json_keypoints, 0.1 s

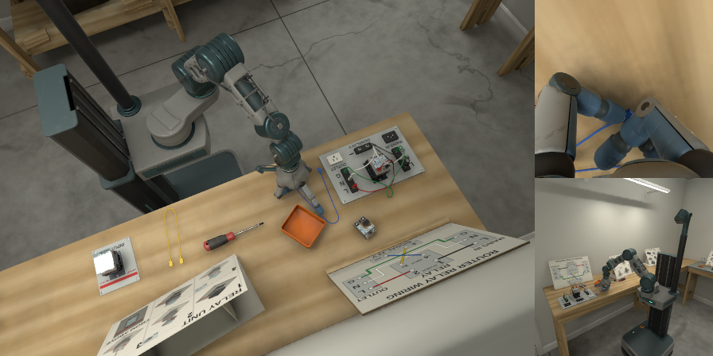R 370 -344 849, 4 -12 -99, 94 33 0, 5, tips 0 -11 129, -24 0 98, 0 13 129, -126 0 136. Base. Camera 201 -740 1996, 8 38 -92, 92 -38 -7
{"arm": {"points": [365.6, -330.4, 968.2, 358.3, -348.6, 849.1, 381.7, -340.4, 849.0], "thumb": [0.0, -10.8, 129.4], "index": [-23.7, 0.0, 98.4], "middle": [0.0, 13.1, 129.2], "ring": [-126.3, 0.0, 135.7]}, "base": [0.0, 0.0, 0.000]}

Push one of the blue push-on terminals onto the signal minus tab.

{"arm": {"points": [366.5, -330.0, 969.1, 359.3, -348.0, 850.1, 382.5, -339.9, 850.0], "thumb": [0.0, -10.5, 130.4], "index": [-23.9, 0.0, 98.8], "middle": [0.0, 12.5, 129.6], "ring": [-125.8, 0.0, 135.2]}}
